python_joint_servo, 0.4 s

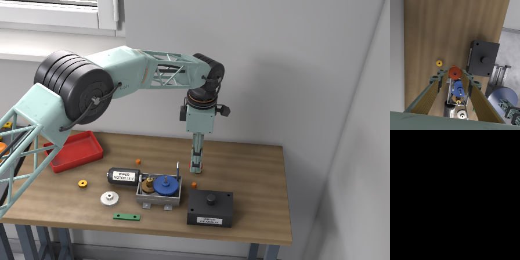R joints 36 59 59 0 63 54, 849 -591 128, -2 2 -100, -100 -1 2, 41. Torso joints 143. Camera -290 -601 1237, 76 1 -65, 6 -100 5
arm.servo_j([0.626, 1.032, 1.024, 0.004, 1.108, 0.938])
arm.gripper.move(0.041)
torso.move(0.143)

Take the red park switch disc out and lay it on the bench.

arm.servo_j([0.655, 1.175, 0.849, -0.001, 1.116, 0.912])
arm.gripper.move(0.031)
